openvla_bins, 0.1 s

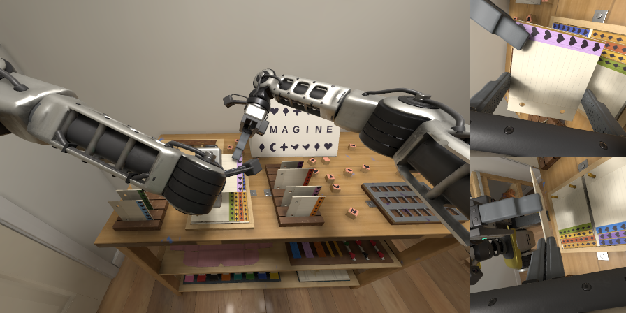R 6 -3 417, -39 92 -5, -2 4 100, 1. L -51 44 407, -1 5 100, 1 100 -5, 99. Base. Head -2 40. Camera 430, 0 -76 -65

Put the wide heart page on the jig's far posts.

128 128 128 128 128 128 46 128 128 128 128 128 128 218 128 128 128 128 128
